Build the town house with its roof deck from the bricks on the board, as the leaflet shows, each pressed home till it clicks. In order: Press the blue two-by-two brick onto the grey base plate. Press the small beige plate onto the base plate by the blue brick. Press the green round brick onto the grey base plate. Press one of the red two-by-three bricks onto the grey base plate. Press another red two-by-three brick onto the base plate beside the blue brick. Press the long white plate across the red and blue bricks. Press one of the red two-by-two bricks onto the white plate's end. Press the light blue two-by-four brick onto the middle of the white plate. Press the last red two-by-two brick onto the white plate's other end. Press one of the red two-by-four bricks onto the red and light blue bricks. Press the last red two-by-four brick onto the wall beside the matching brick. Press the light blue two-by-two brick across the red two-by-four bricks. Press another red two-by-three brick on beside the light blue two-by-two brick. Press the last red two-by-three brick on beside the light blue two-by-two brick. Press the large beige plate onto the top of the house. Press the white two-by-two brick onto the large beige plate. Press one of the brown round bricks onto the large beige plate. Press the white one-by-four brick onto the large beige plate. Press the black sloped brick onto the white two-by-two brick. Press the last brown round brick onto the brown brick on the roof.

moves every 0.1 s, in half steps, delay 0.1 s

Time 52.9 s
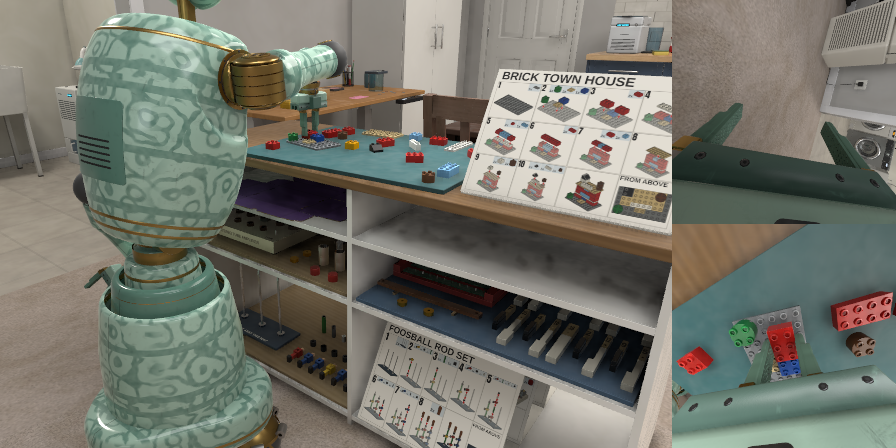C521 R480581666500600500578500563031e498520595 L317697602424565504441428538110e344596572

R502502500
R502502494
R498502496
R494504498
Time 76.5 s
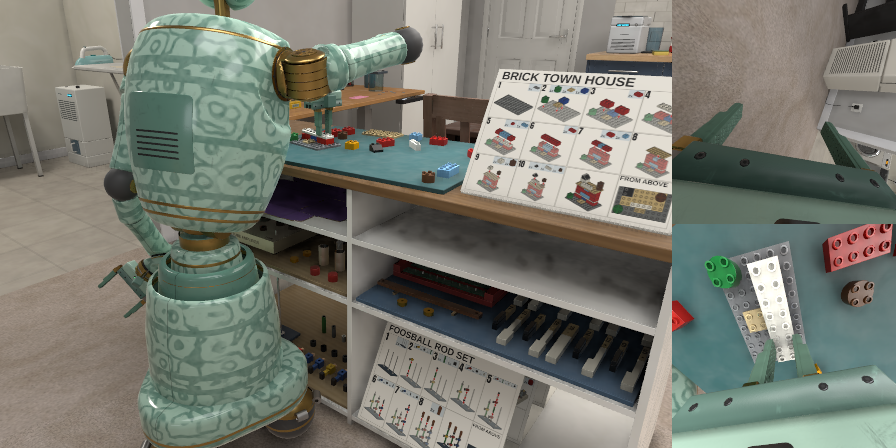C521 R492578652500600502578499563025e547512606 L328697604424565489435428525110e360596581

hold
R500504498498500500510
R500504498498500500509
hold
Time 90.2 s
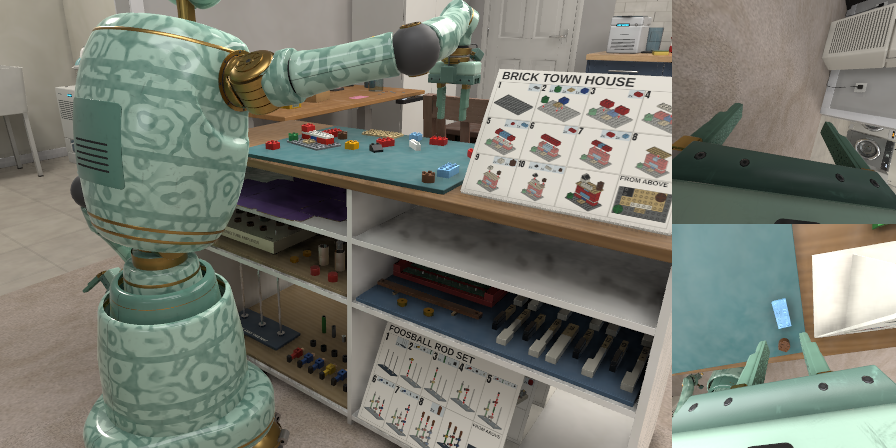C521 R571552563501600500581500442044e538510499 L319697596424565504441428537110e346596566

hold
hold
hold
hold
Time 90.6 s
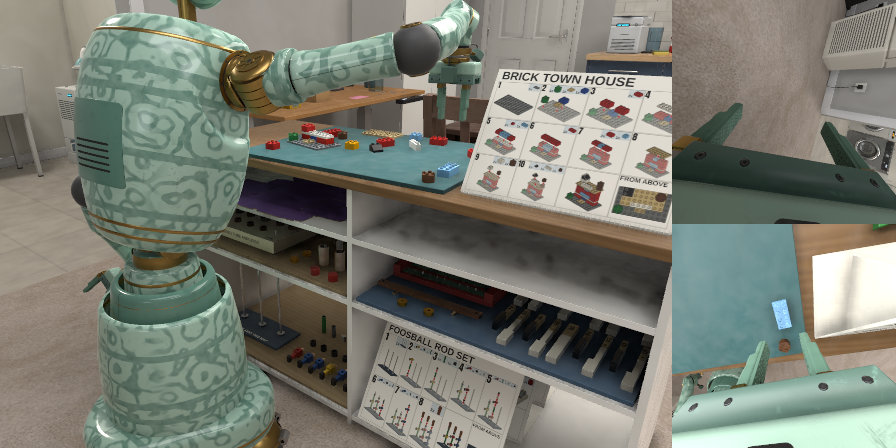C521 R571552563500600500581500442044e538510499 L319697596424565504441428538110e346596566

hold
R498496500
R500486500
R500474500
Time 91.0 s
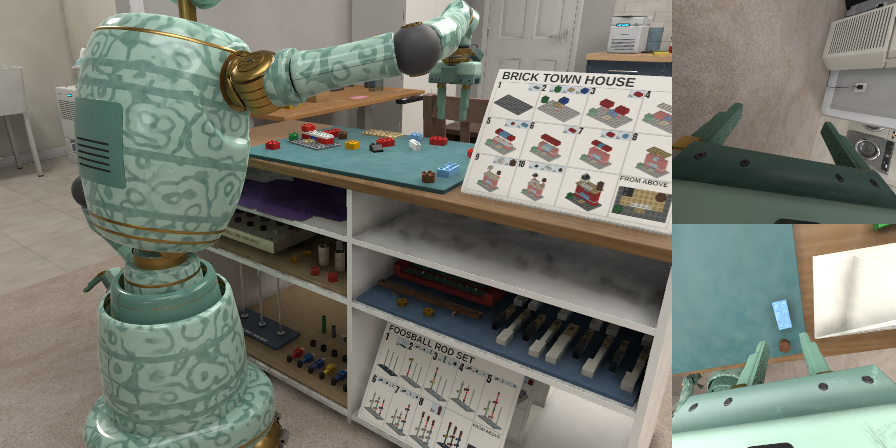C521 R571552563500600500581500442044e538510500 L319697596424565504441428538110e346596566

R498472500
R498480500
R498506500
R498534500
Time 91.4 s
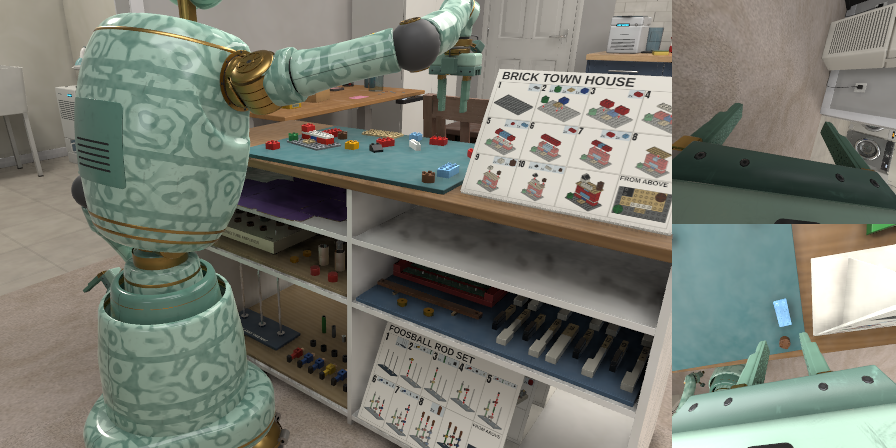C521 R571547563500600500582500442044e538508500 L319697596424565504441428538110e346596566

R498568500
R500588500
R498596498
R498592498
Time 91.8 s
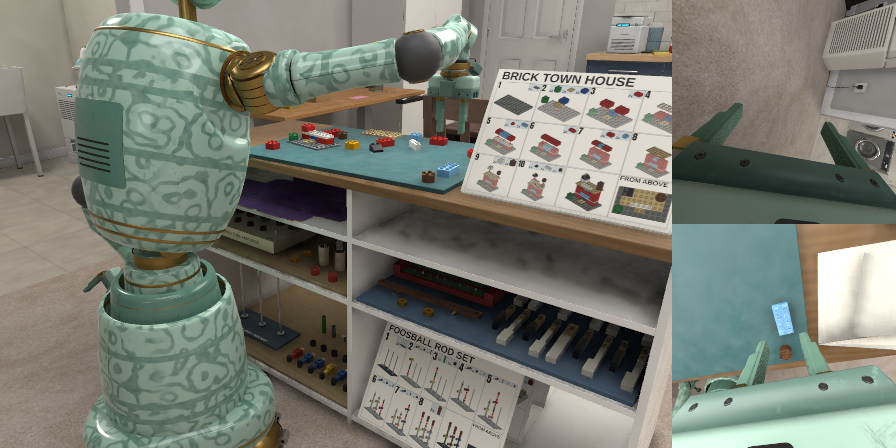C521 R571563563500600500581500442044e538513499 L319697596424565504441428538110e346596566

R498570498
R500542498
R500518500
R498506500
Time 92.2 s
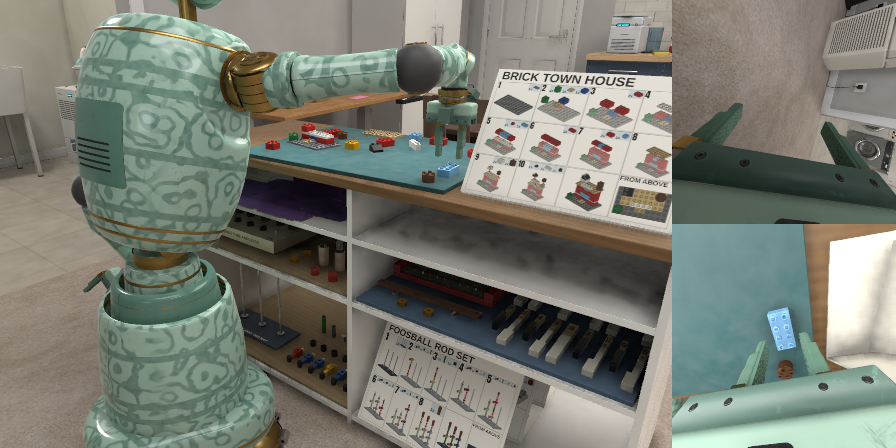C521 R571576563500600500581500442044e539518498 L319697596424565504441428538110e346596566

hold
hold
hold
hold
R502512502
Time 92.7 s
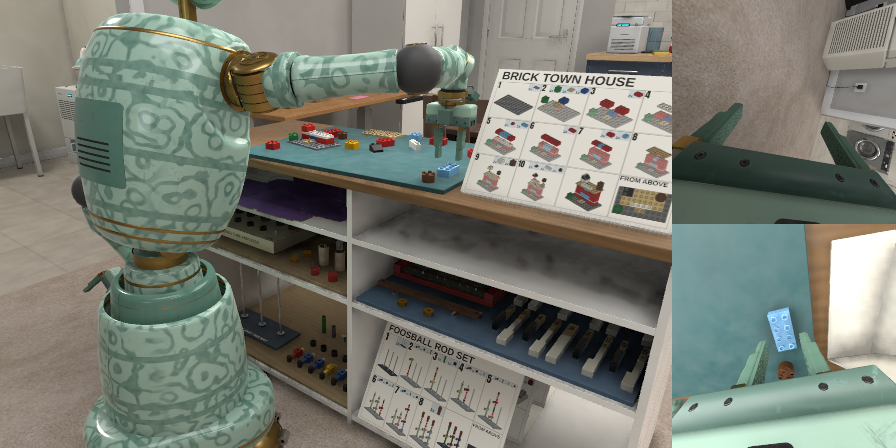C521 R571576563500600500581500442044e539519498 L319697596424565504441428538110e346596566

R504526506500500502500
R504536504
R502534502
R498522500
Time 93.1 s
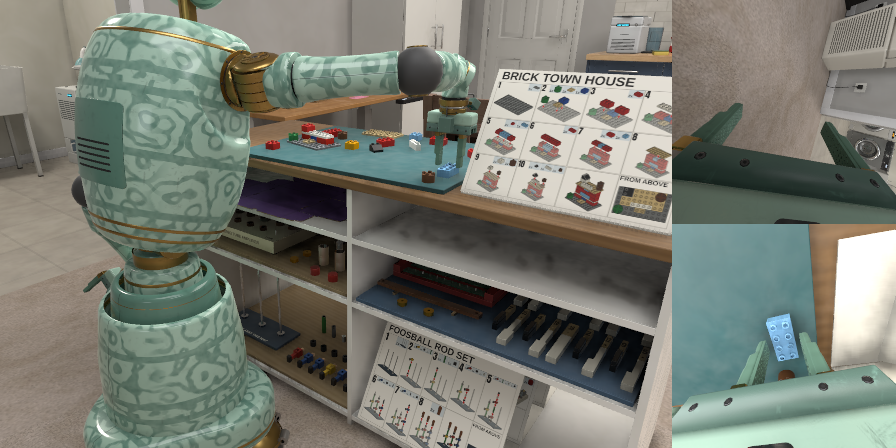C521 R571582564499600500581500442044e539520499 L319697596424565504441428538110e346596566

R498508500
hold
R500500498
R500500500500500500460
R500500500500500500460
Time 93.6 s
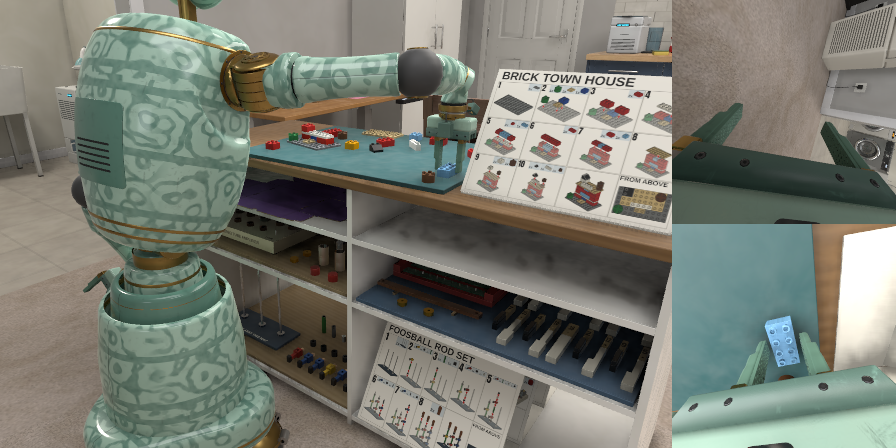C521 R571584564499600500581500442044e539521500 L319697596424565504441428538110e346596566

R500498500500500500460
hold
R500490500
R498476500
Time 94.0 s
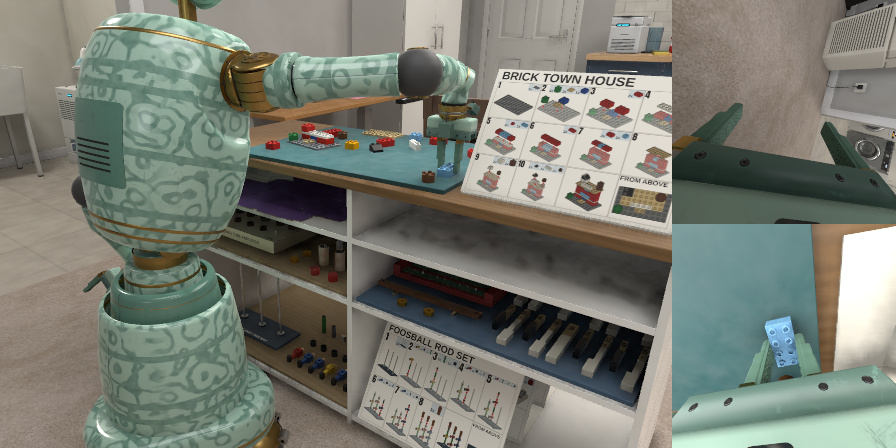C521 R571584564499600500581500442031e539521500 L319697596424565504441428538110e346596566

R498450500e498478498
R500422500
R500398500
R500390500
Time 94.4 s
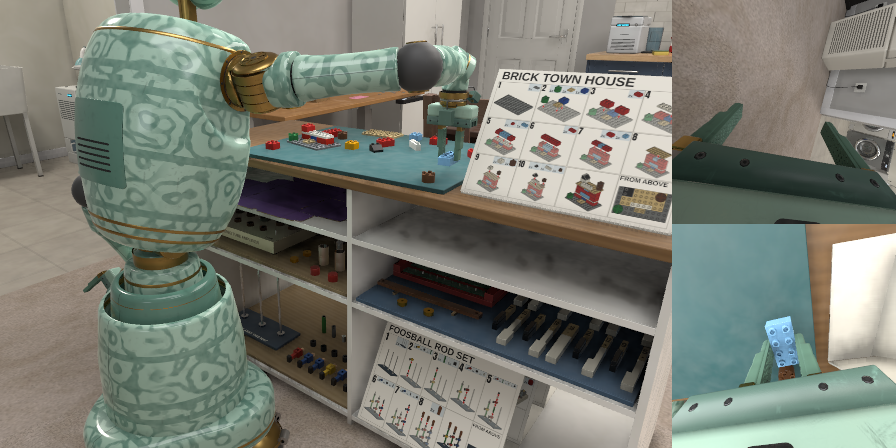C521 R571574564500600500581501442031e539517499 L319697596424565504441428538110e346596566

R500390502
R500394504
R492416510
R478442524500498500500
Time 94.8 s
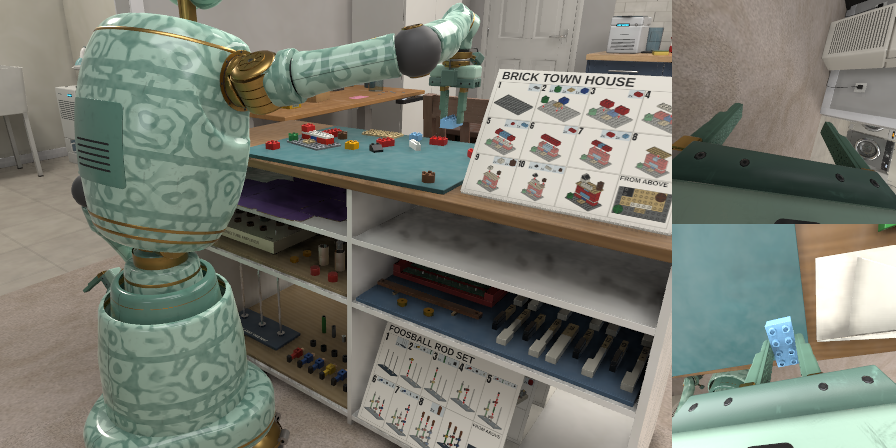C521 R571552564500600500582501442031e538510501 L319697596424565504441428538110e346596566

R460470544500492500500
R444488564500486500500
R432498580500480500500
R426504586500474500500
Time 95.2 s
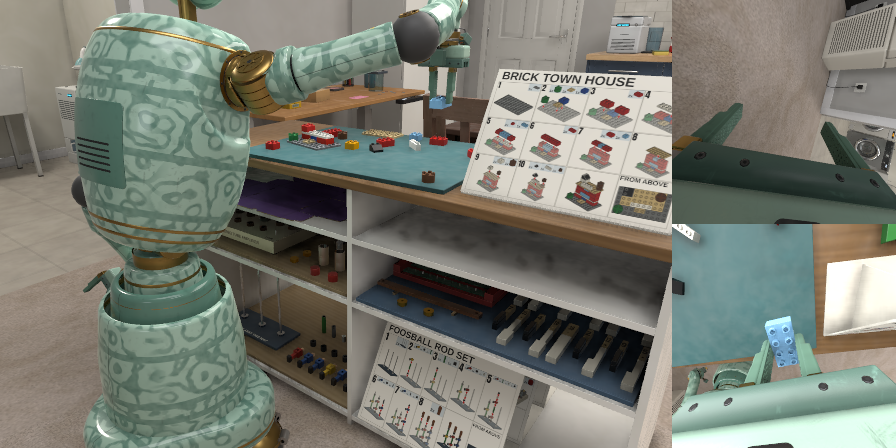C521 R565543571500600500584500445031e538504507 L319697596424565504441428537110e346596566

R426506586500470500500e500480562
R426510586502464502500e498482566
R426510586502462502500
R426512586502460500500
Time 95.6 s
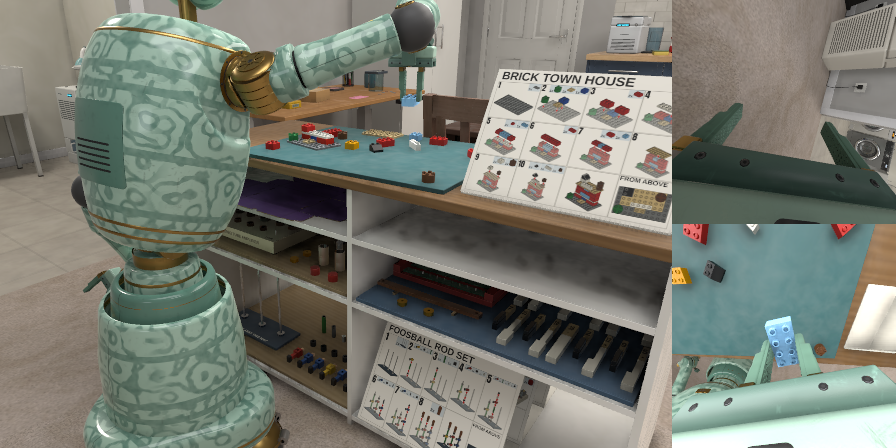C521 R547545591500600499594500466031e538500520 L319697596424565504441428538110e346596566

R424516588502460500500
R426518586502460500500
R426520586502460502500
R426522586502460502500
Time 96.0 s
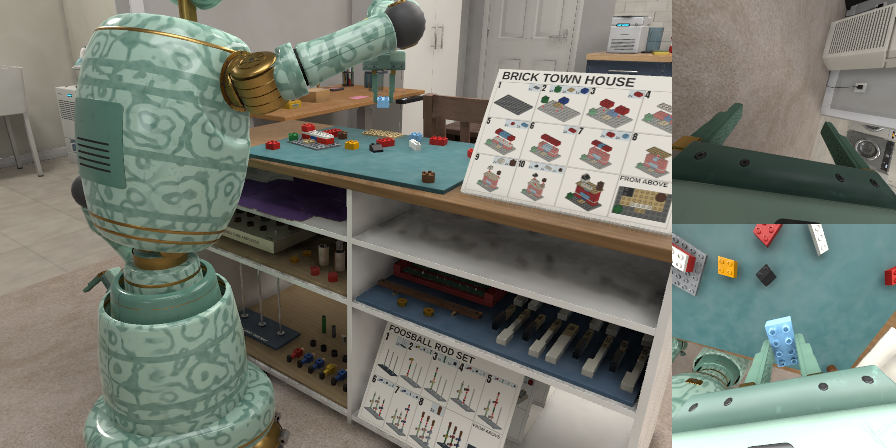C521 R533548607500600499600500491031e536500537 L319697596424565504441428538110e346596566

R428524586502460500500
R428524586502460500500
R426528588502460500500
R428530588502460500500
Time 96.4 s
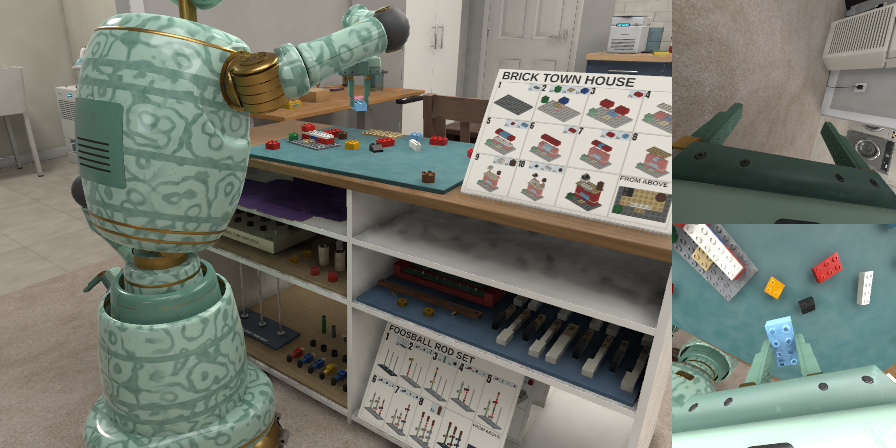C521 R515553626499600499597501523031e530503556 L319697596424565504441428538110e346596566

R428532586502460500500
R428534584502464500500
R430536582502470500500
R434536578504476498500
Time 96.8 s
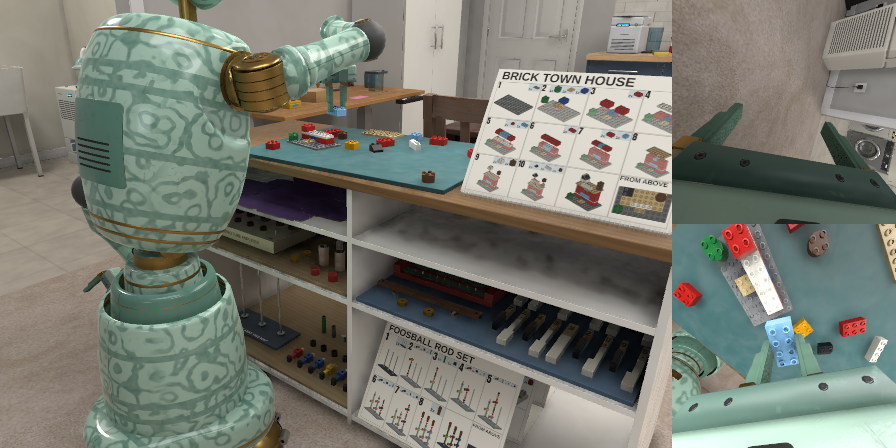C521 R502559642499600499588501547031e518509575 L319697596424565504441428538110e346596566

R446532564504482498500
R464524544502488500500
R482514524502492500500
R494506510
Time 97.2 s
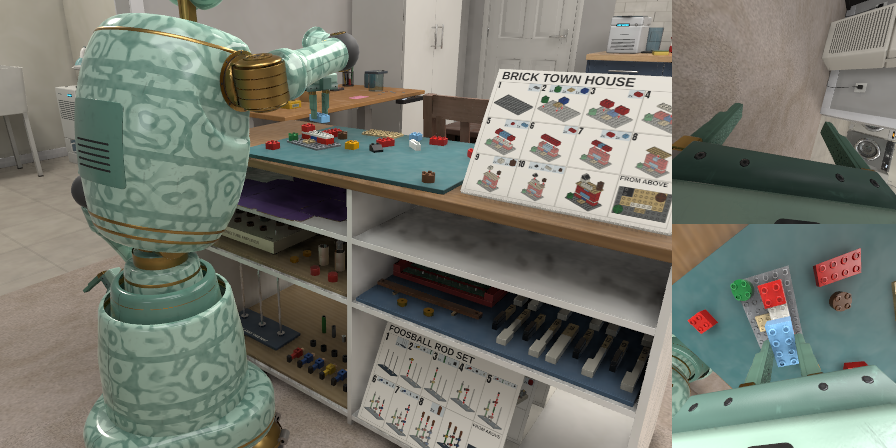C521 R488567657500600499579501561031e504515587 L319697596424565504441428538110e346596566

hold
hold
R500516498
R498532498
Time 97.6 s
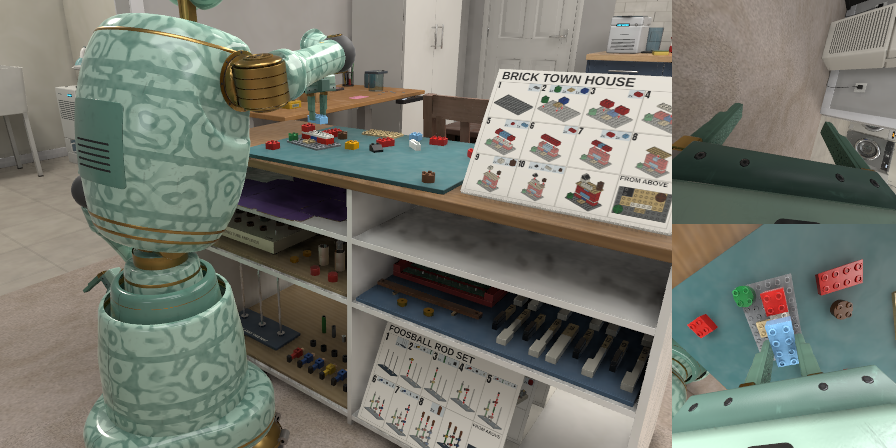C521 R487568658500600500578500562031e503516588 L319697596424565504441428538110e346596566

R498532500
R498522502
R496516500
R498512500500500498500
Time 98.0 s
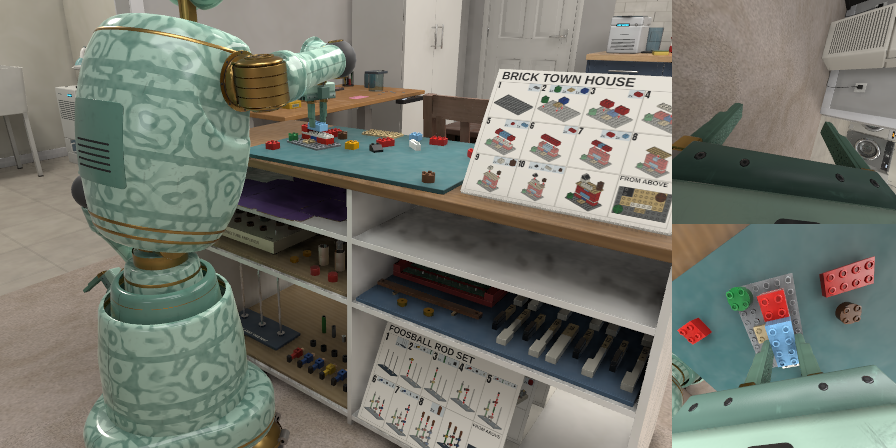C521 R487574659500600500578500562031e503520588 L319697596424565504441428538110e346596566

R500506496
R498502496
R498502500
R498502504
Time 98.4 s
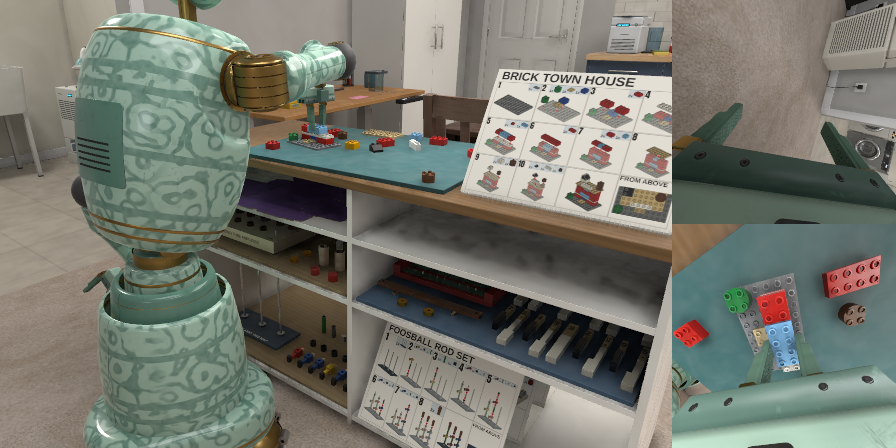C521 R486575658501600500578499562031e503520588 L319697596424565504441428538110e346596566

R502502504
R506504502
R504520498
R500536498
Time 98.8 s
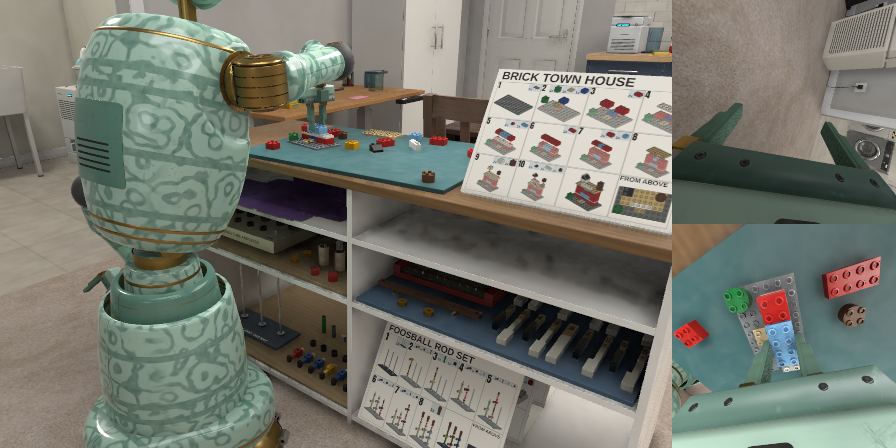C521 R486576659500600499578500562031e502521588 L319697596424565504441428537110e346596566

R500538498
R500530498
R500518498
R500504498
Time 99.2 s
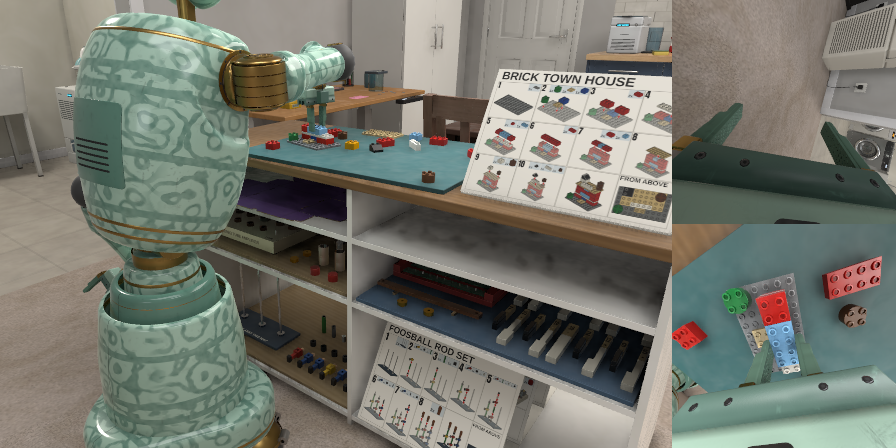C521 R486576659501600501578499562031e503522588 L319697596424565504441428537110e346596566

R500502498
hold
hold
R500500498498500500513
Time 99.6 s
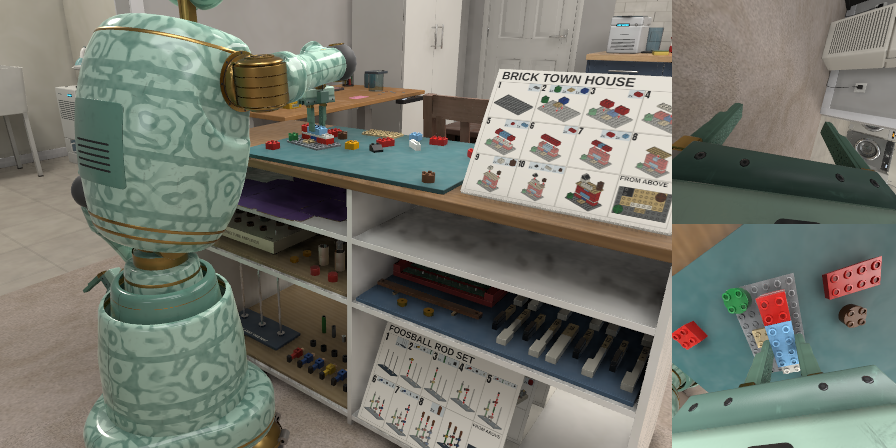C521 R486576659501600500578499562031e503521588 L319697596424565504441428538110e346596566

hold
R500500500
hold
R500494498
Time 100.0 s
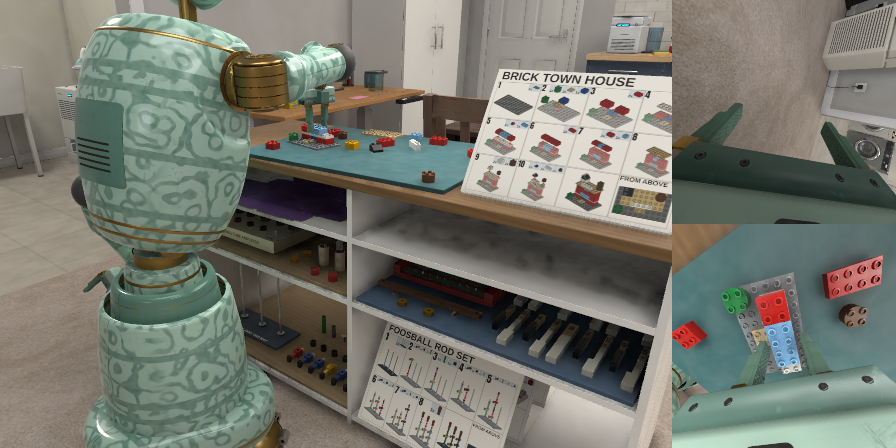C521 R486577659501600500578500562044e503521588 L319697596424565504441428538110e346596566

R500480498
R492468494e500472496
R480458484
R464462470500498500500
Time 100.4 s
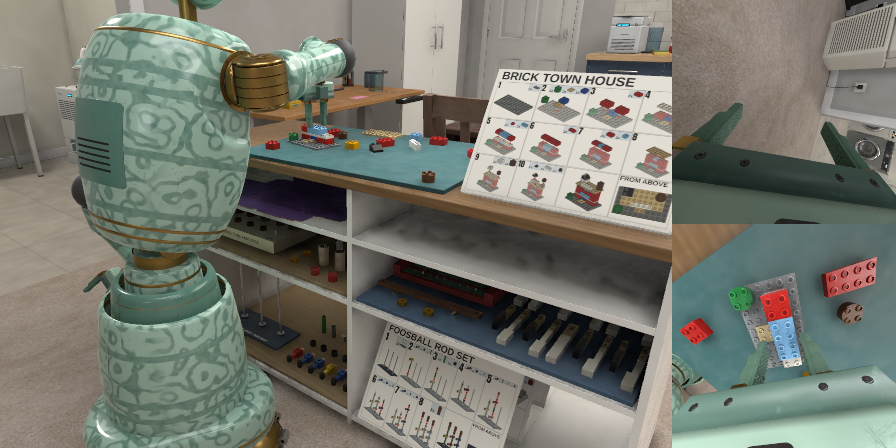C521 R485572658501600500578500562044e503519588 L319697596424565504441428538110e346596566

R446474454500494502500
R430490442500490502500
R420498434498488502500
R418506432498486500500
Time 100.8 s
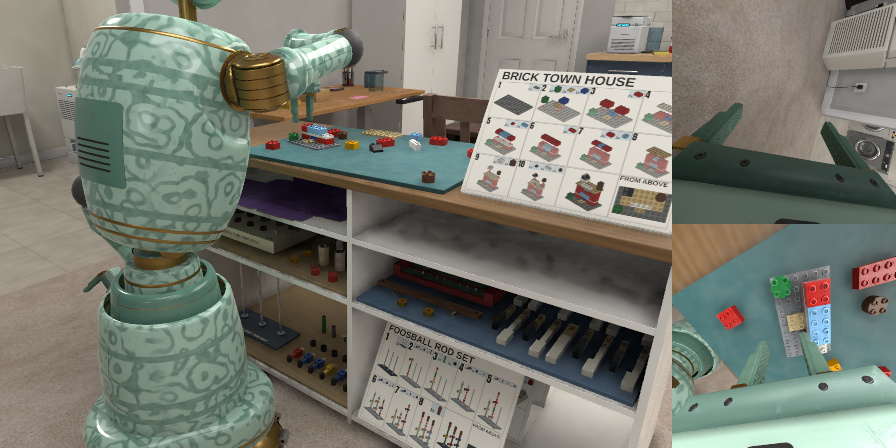C521 R476568649500600500576499565044e507513584 L319697596424565504441428538110e346596566

R420514432498486500500
R424522434498486502500
R426528440498488502500
R440526452500492502500
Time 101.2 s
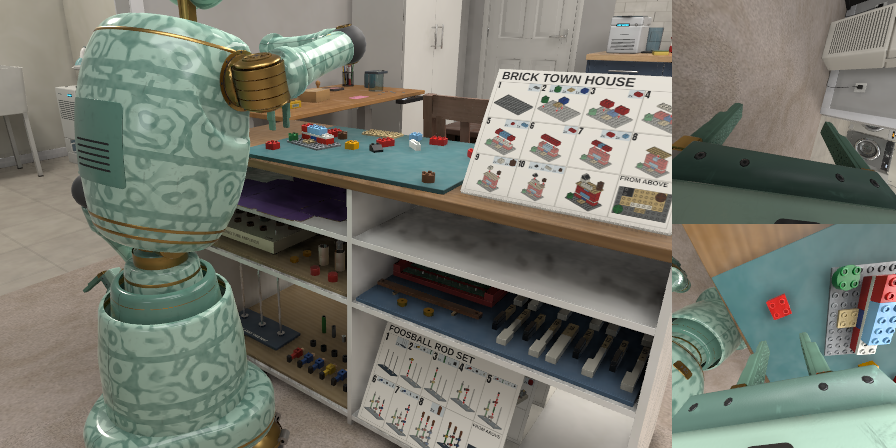C521 R459570635501600500569499573044e509511583 L319697596424565504441428538110e346596566

R460518466500494502500
R480510482
R490504492
hold
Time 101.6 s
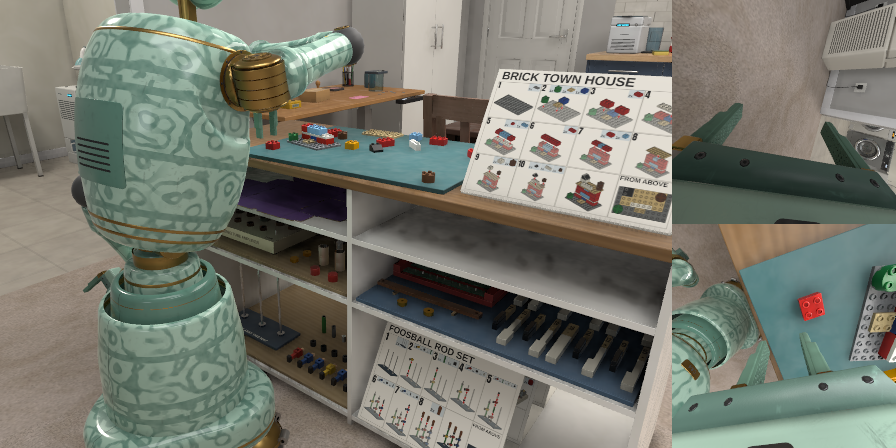C521 R450575627500600500566500576044e508512584 L319697596424565504441428538110e346596566

hold
hold
B501499502
B506498506
B513496512
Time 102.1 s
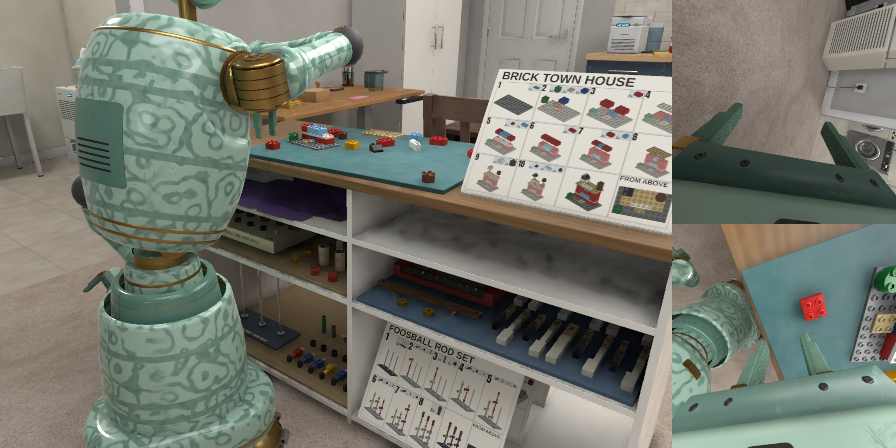C521 R450574627500600500565500576044e508512584 L319697595424565504441428537110e346596566

B519494518
B523492522
B524491523
B521492521
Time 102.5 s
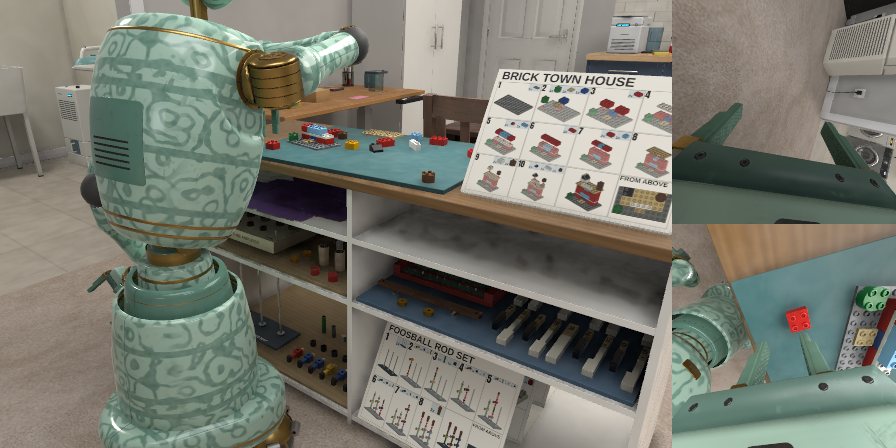C521 R452575635500600500561500579044e511512594 L323697596424565500439428534110e350596568

B518494517
B513496512
hold
hold
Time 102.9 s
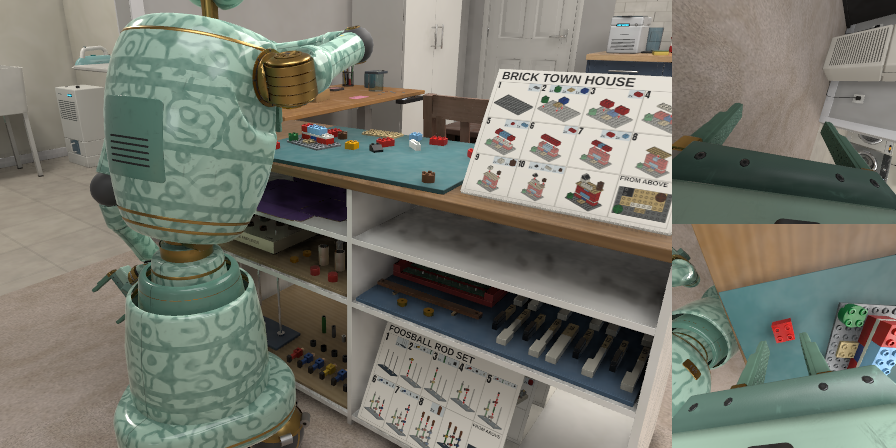C521 R453575642500600500557500582044e515512604 L326697597424564496438428531110e355596570

hold
hold
hold
R500518500
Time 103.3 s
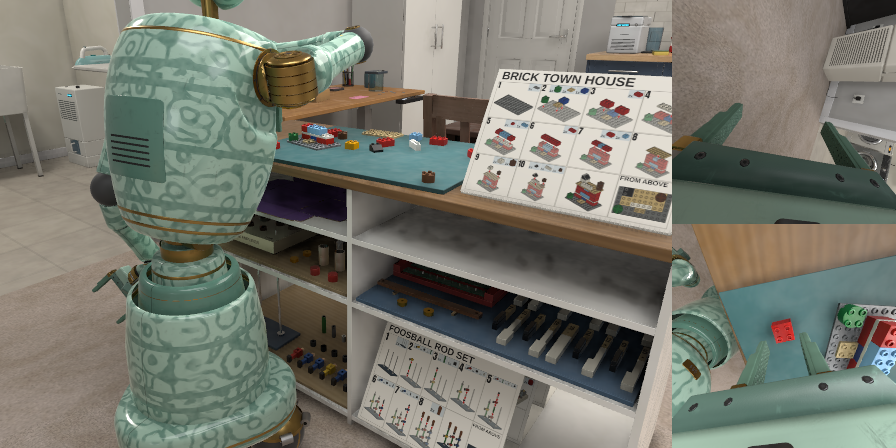C521 R453575642500600500557500582044e515512604 L326697597424565496438428531110e356596570

R498538500500498500500
R500546500
R500540498
R500522498
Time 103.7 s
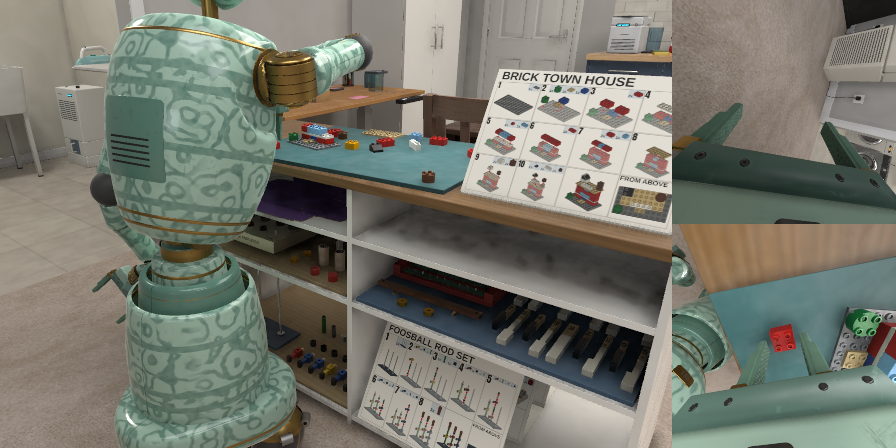C521 R453582642500600500557500582044e515516605 L326697597424565496438428531110e356596570

R498510498
R500502500
hold
R500498500500500500460
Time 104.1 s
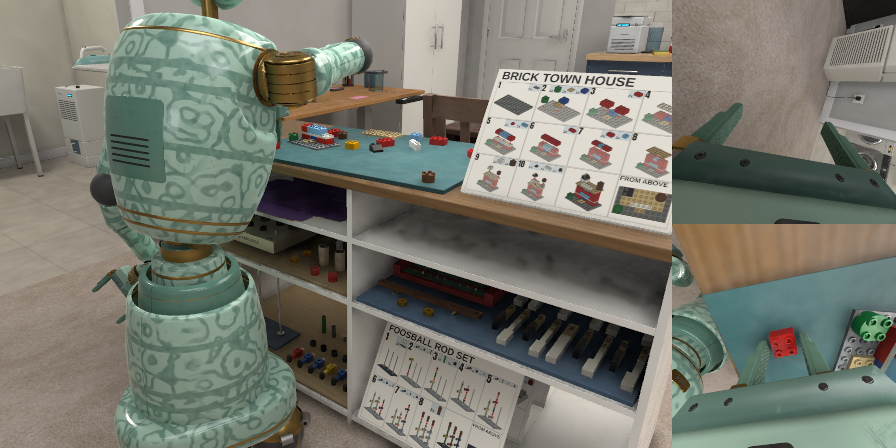C521 R453584642500600500557500582044e515518605 L326697597424565496438428531110e356596570

R500498500500500500460
R500498500500500500460
hold
R500498498
R504488498
